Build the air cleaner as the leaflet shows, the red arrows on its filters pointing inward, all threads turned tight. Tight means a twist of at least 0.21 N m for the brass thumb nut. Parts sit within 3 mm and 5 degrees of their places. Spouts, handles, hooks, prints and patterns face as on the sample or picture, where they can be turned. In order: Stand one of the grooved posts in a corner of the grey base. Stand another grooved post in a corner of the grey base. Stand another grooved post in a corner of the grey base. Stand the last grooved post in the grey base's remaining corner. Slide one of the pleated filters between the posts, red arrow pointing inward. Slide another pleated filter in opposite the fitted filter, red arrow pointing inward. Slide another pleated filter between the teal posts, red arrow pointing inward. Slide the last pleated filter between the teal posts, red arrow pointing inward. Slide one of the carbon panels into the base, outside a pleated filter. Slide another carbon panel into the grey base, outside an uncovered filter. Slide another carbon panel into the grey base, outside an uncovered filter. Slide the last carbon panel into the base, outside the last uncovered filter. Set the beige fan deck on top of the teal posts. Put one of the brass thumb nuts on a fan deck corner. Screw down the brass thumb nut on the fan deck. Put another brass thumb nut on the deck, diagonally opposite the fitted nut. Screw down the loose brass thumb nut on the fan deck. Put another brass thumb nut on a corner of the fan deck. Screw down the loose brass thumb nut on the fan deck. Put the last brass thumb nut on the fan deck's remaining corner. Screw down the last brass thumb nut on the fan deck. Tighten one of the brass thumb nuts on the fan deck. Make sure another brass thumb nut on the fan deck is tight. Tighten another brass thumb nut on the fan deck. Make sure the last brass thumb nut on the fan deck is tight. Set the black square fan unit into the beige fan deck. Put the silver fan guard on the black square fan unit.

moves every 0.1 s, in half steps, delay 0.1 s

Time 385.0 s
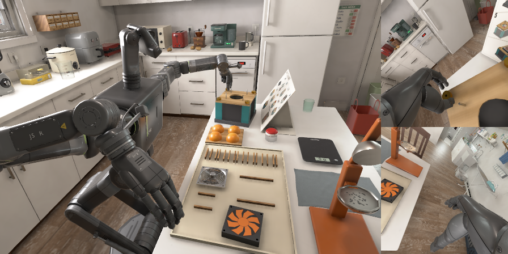C528 R477597343500600500585500447096t515488623i521606624m504606625r487607622l472604602e380568354 L555634632501600500464500407037t519482625i524429626m507429625r490460566l478461560e468592603

L501498538t496502500
L523500533t496497499
L538500519t498494499
L544498502t501490499
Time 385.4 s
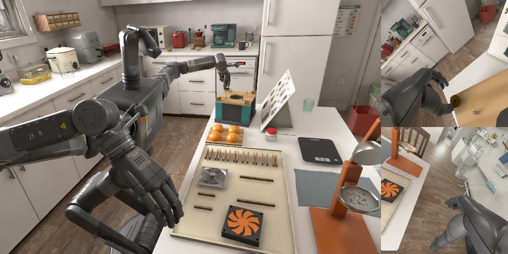C528 R477597343500600500585500447096t515488623i521606624m504606625r487607622l472604602e380568354 L557634638500600499464499407043t508487624i524429626m507429625r490460566l478461560e471592602

L543498480t507488500
L532498462t512490500
L517498450t517494501
L497500445t517503502
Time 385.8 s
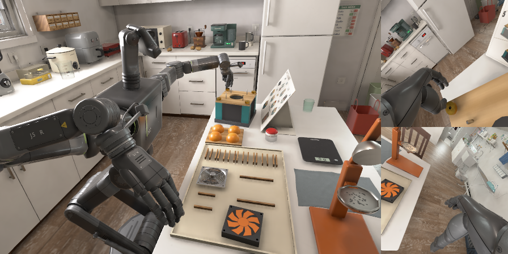C528 R477597344500600500585500447096t515488623i521606624m504606625r487607622l472604602e381568354 L562634635500600500464500407018t510462620i524429626m507429625r490460566l478461560e474592601

L473502453t513513504
L464502472t506517504
L475500490500498500500t500511502
Lt494504501
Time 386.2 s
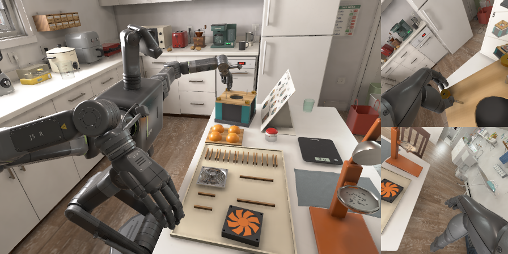C528 R477597343500600500584500446096t515488623i521606624m504606625r487607622l472604602e380568354 L557634628501600500464500407032t523477625i524429626m507429625r490460566l478461560e469592602

Lt493500500
Lt495499500
hold
hold
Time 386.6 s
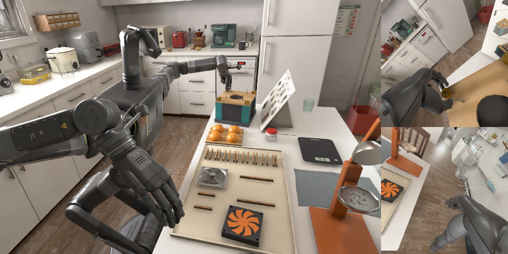C528 R477597344500600500585500447096t515488623i521606624m504606625r487607622l472604602e380568354 L557635629500600500464500407033t516477625i524429626m507429625r490460566l478461560e469592602

hold
L492496517
L487496536
L493496545
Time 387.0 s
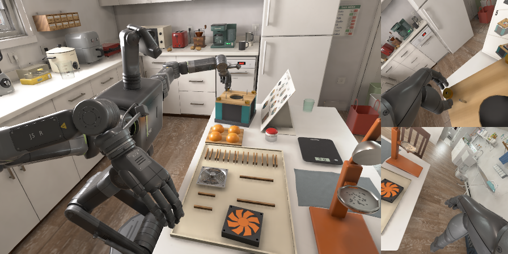C528 R477597343500600500585500447096t515488623i521606624m504606625r487607622l472604602e380568354 L555634633500600499464500407036t515480625i524429626m507429625r490460566l478461560e467592603

L509496540
L528498529t500494499
L543498513t502492499
L546498490t504492499
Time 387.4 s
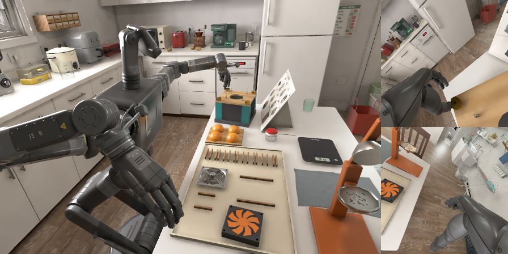C528 R477597344500600500585500447096t515488623i521606624m504606625r487607622l472604602e380568354 L559634639500600499464499407031t509475624i524429626m507429625r490460566l478461560e472592602

L539498469t507495500
L520498455t508501500
L497498452t507505501
L474498465t503509502
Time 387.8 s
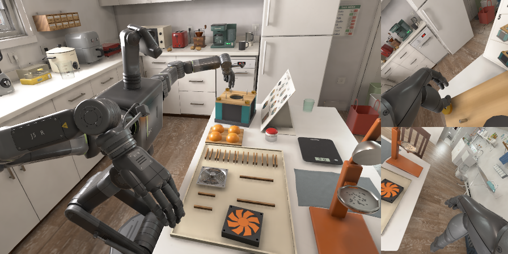C528 R477597344500600500585500447096t515488623i521606624m504606625r487607622l472604602e380568354 L562634631500600500464500407027t519471623i524429626m507429625r490460566l478461560e474592601

L462498483t500509502
L464500507t497506501
L470500525t495503500
L489500537t494500500
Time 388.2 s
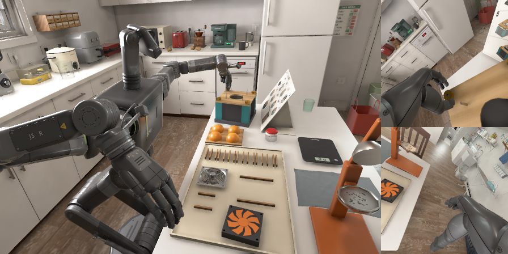C528 R477597343500600500585500447096t515488623i521606624m504606625r487607622l472604602e380568354 L555634633500600500464500407038t518483625i524429626m507429625r490460566l478461560e468592603

L508500539t494497500
L528500529t496493499
L543498513t500491499
L552498492t503490499
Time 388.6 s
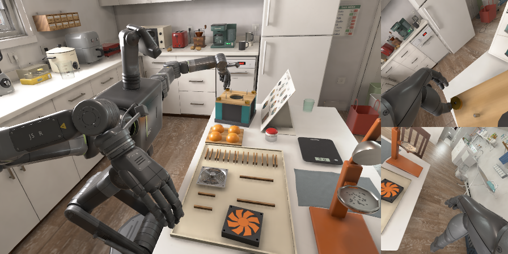C528 R477597344500600500585500447096t515488623i521606624m504606625r487607622l472604602e380568354 L559634639500600500464500407033t507478624i524429626m507429625r490460566l478461560e472592602

L552498472t507492500
L531498451t510498501
L500498442t508503501
L466500459t502504501
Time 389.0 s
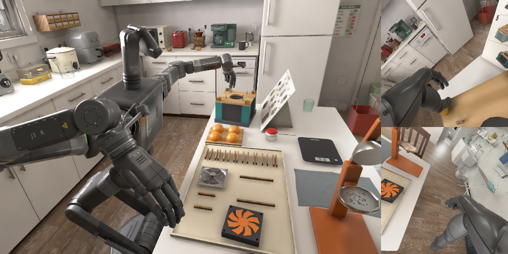C528 R477597343500600500585500447096t515488623i521606624m504606625r487607622l472604602e380568354 L563634630500600500464500407029t517473624i524429626m507429625r490460566l478461560e476591601

L451502482
Re498500499 L464502495t498503500e464508507
L487500497
hold
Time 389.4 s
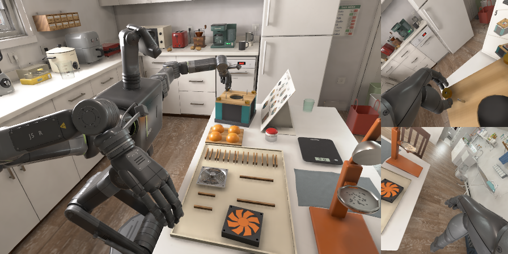C528 R477597344500600500585500447096t515488623i521606624m504606625r487607622l472604602e380568354 L557635629501600500464500407032t515476624i524429626m507429625r490460566l478461560e469593602

hold
hold
L501498498
hold
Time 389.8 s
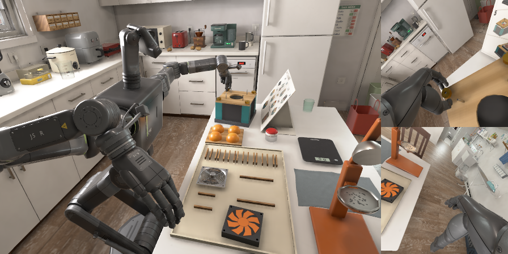C528 R477597344500600500585500447096t515488623i521606624m504606625r487607622l472604602e380568354 L557635629500600500464500407032t515476624i524429626m507429625r490460566l478461560e469593602

hold
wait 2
Lt500497500i500505500m500503500
L503500500t500492500i500507500m500505500
L503500500502502501500t500493500i500507499m500505500
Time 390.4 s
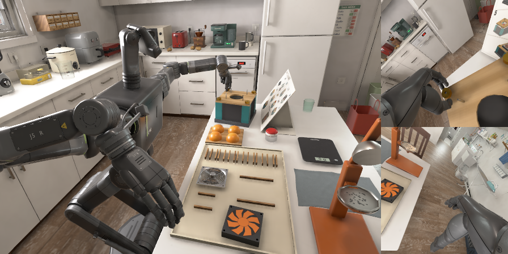C528 R477597344500600500585500447096t515488623i521606624m504606625r487607622l472604602e380568354 L557635629500600500464500407028t515475624i524432626m507431625r490460566l478461560e469593602

L501500498502504501500t500496500i500507499m500506500
L501500498500506500500t500501500i500502500m500503500
L501500498500512500500t501494498i499503499m500503498l501500499
L502500497500538500500t501488496i498506498m499505497r500500497l501500497
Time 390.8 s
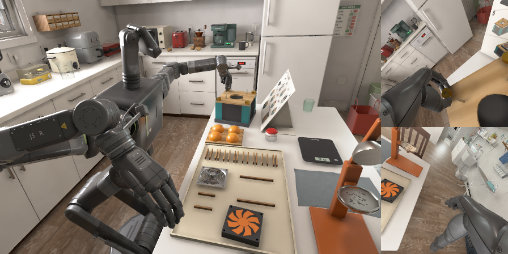C528 R477597344500600500585500447096t515488623i521606624m504606625r487607622l472604602e380568354 L557635629500600500461500408022t515473625i524436626m507435626r490460566l478461560e468593603

L502500497500566500500t501483495i498508497m499507497
L501498498500584500500r500500497l501500497
L501498498500586500500r500500497l501499497e464514505
L501498498501586498500r500500497
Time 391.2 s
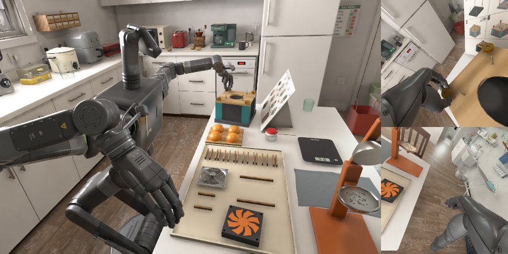C528 R477597344500600500585500447096t515488623i521606624m504606625r487607622l472604602e380568354 L557635629499600500420499440019t516471624i523437625m506435625r490460562l479461556e460594603

L503498500501586498500t499486496r500500497l500500498
L503498500500584500500t499485496r500500497l500500498
L503498500500586500500
L503498500500586500500
